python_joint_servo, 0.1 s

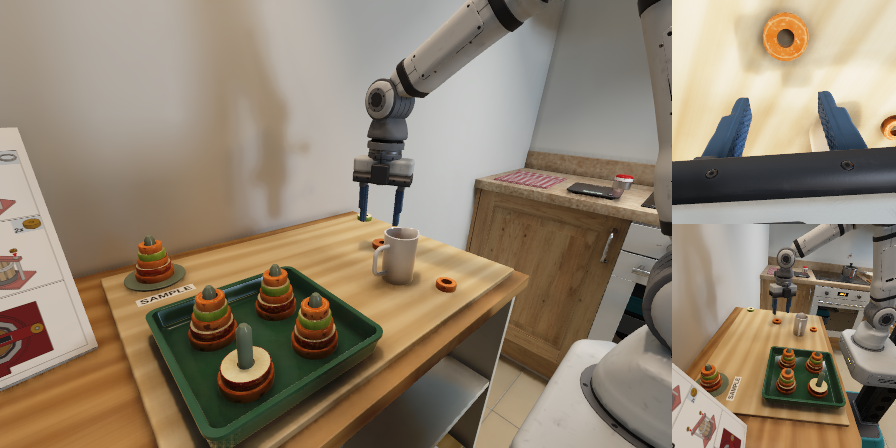R joints -2 15 111 0 55 62, 519 17 96, 0 1 -100, -87 -50 0, 57. Torso joints 457. Base. Camera 120 501 306, 69 -63 -34, -66 -75 4
arm.servo_j([-0.034, 0.254, 1.938, 0.007, 0.953, 1.083])
arm.gripper.move(0.057)
torso.move(0.457)
base.move(0.000, 0.000, 0.000)

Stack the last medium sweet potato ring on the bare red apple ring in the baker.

arm.servo_j([0.024, 0.312, 1.936, 0.004, 0.896, 1.026])
